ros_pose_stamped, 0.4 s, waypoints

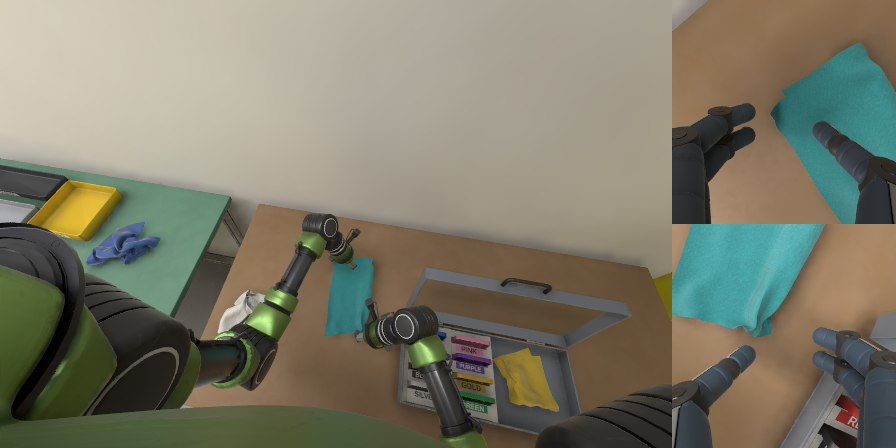R 290 -68 933, 31 3 -95, 57 -81 16, 50, tips 0 -34 145, 12 33 147, -12 33 147. L 503 71 926, 34 0 -94, -56 -80 -21, 50, tips 0 34 145, 12 -33 147, -12 -33 147. Base. Camera 100 13 1775, 52 10 -85, 19 -98 0
right_pose: {position: {x: 0.2900, y: -0.0679, z: 0.9331}, orientation: {x: 0.939, y: 0.307, z: 0.151, w: 0.035}}
right_gripper: {position: 0.0498}
right_thumb: {thumb_x: 0.0000, thumb_y: -0.0340, thumb_z: 0.1453}
right_index: {index_x: 0.0115, index_y: 0.0331, index_z: 0.1466}
right_middle: {middle_x: -0.0115, middle_y: 0.0326, middle_z: 0.1467}
left_pose: {position: {x: 0.5034, y: 0.0712, z: 0.9259}, orientation: {x: -0.934, y: 0.311, z: -0.163, w: 0.056}}
left_gripper: {position: 0.0500}
left_thumb: {thumb_x: 0.0000, thumb_y: 0.0343, thumb_z: 0.1455}
left_index: {index_x: 0.0115, index_y: -0.0330, index_z: 0.1470}
left_middle: {middle_x: -0.0115, middle_y: -0.0328, middle_z: 0.1466}
base: {forward: 0.0000, left: 0.0000, turn_left: 0.000}

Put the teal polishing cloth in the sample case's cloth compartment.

right_pose: {position: {x: 0.2927, y: -0.0522, z: 0.9305}, orientation: {x: 0.828, y: 0.505, z: 0.236, w: 0.057}}
right_gripper: {position: 0.0504}
right_thumb: {thumb_x: 0.0000, thumb_y: -0.0346, thumb_z: 0.1453}
right_index: {index_x: 0.0115, index_y: 0.0333, index_z: 0.1465}
right_middle: {middle_x: -0.0115, middle_y: 0.0327, middle_z: 0.1466}
left_pose: {position: {x: 0.4950, y: 0.0841, z: 0.9306}, orientation: {x: -0.826, y: 0.492, z: -0.261, w: 0.090}}
left_gripper: {position: 0.0502}
left_thumb: {thumb_x: 0.0000, thumb_y: 0.0345, thumb_z: 0.1455}
left_index: {index_x: 0.0115, index_y: -0.0331, index_z: 0.1469}
left_middle: {middle_x: -0.0115, middle_y: -0.0326, middle_z: 0.1466}
